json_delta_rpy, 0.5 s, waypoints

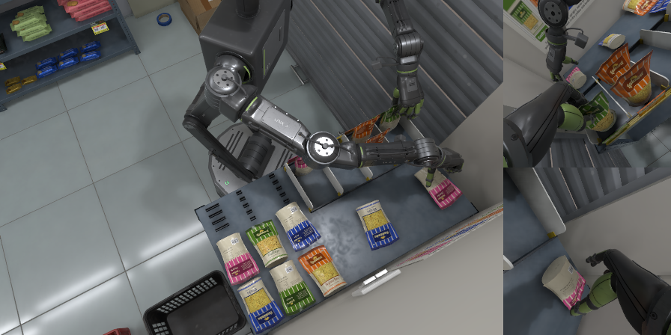R 727 -75 80, 39 -21 -90, 49 87 0, 96, tips 15 -9 124, 24 103 125, 7 102 126, -10 41 66, -21 39 59. L 526 73 121, 0 -1 -100, -67 74 0, 1, tips 18 -37 125, 21 -54 125, 4 -52 124, -13 -86 122, -27 -88 109. Base. Camera 388 -696 1170, -20 33 -92, 91 42 -4

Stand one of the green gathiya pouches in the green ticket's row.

{"right": {"position": {"x": 1.0, "y": 0.9, "z": -50.8}, "rotation": {"roll": 0.0, "pitch": 0.1, "yaw": -1.0}, "thumb": {"thumb_x": 0.6, "thumb_y": 0.4, "thumb_z": 0.1}, "index": {"index_x": 0.0, "index_y": 0.0, "index_z": 0.1}, "middle": {"middle_x": 0.0, "middle_y": 0.2, "middle_z": 0.0}, "ring": {"ring_x": 0.0, "ring_y": 0.0, "ring_z": 0.1}, "little": {"little_x": 0.3, "little_y": 0.0, "little_z": 0.1}}, "left": {"position": {"x": -1.1, "y": 1.1, "z": -9.9}, "rotation": {"roll": -1.5, "pitch": 0.7, "yaw": -5.1}, "grip": 0.00, "thumb": {"thumb_x": 0.6, "thumb_y": -3.5, "thumb_z": -0.7}, "index": {"index_x": -0.1, "index_y": 1.8, "index_z": -1.1}, "middle": {"middle_x": 0.2, "middle_y": -0.3, "middle_z": -0.6}, "ring": {"ring_x": 0.0, "ring_y": -0.4, "ring_z": 0.0}, "little": {"little_x": 0.1, "little_y": 0.2, "little_z": -0.3}}, "base": {"forward": 0.1, "left": 0.1, "turn_left": 0.0}}
